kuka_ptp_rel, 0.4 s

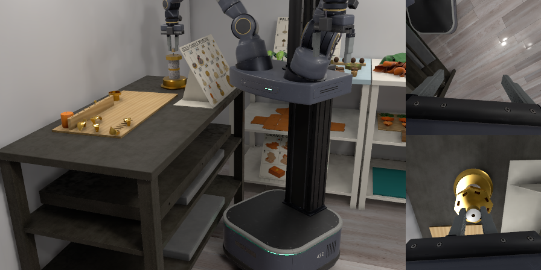R joints 51 20 -36 89 12 55 -124, 145 -649 200, 1 0 -100, -58 81 0, 26. L joints 25 -3 -5 102 -18 71 -31, 311 439 328, 0 0 -100, 9 100 0, 110. Torso joints 584. Base. Camera 1411 1241 581, -57 -74 -35, -79 61 -3

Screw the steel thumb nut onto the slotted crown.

R: PTP_REL {A1 0.19, A2 0.44, A3 0.16, A4 0.14, A5 0.29, A6 -0.51, A7 -0.15}
R: GRIP(17.5)
